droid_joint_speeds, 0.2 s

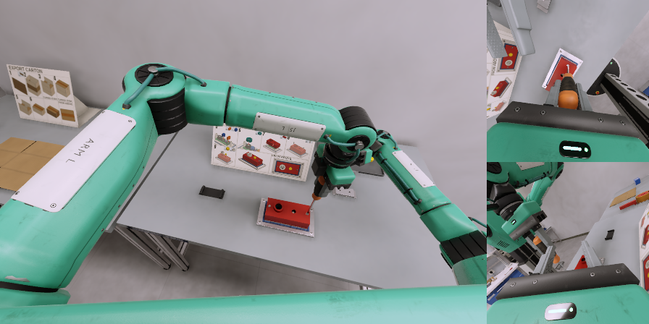R joints 31 45 -27 78 -38 100 -64, 533 -285 223, -35 94 2, 86 33 -39, 55. L joints 96 -14 -99 84 -83 80 10, 433 -236 221, 0 0 -100, -100 -5 0, 29. Torso joints 744. Base. Head -2 49. Camera 134 -6 682, 66 -2 -75, -4 -100 0

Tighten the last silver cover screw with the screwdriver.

[0.00, 0.00, 0.00, 0.00, 0.00, 0.00, 0.00, 0.50, 0.06, 0.01, -0.05, 0.03, 0.05, -0.09, 2.13, 1.00, 0.000, 0.000, 0.000, 0.00, 0.00, 0.00]
